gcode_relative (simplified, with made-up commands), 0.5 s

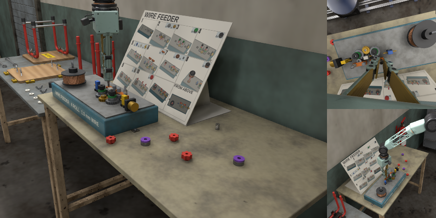R 862 416 967, -1 0 -100, 34 94 0, 13. Base. Camera 309 -644 1308, 57 73 -38, 79 -61 1

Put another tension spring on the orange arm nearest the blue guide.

G91 G1 X0.1 Y0.0 Z-18.9 A0.0 B-0.5 C0.0 S0.0
